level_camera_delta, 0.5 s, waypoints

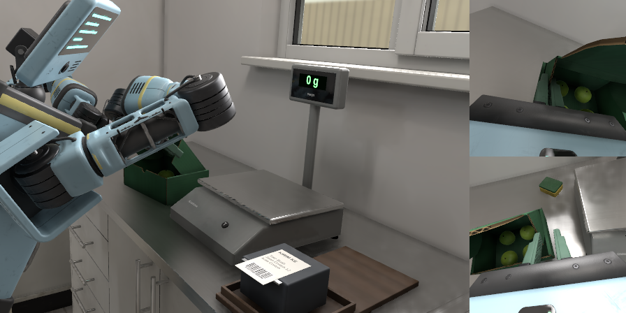R -152 303 1190, 58 65 50, 65 1 -76, 24. L -288 326 1381, 63 46 63, 72 -4 -70, 3. Base. Camera 464, 1 25 97, 100 -5 0

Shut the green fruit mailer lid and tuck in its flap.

R513424494468497534500 L500501499499500500502 B500500500
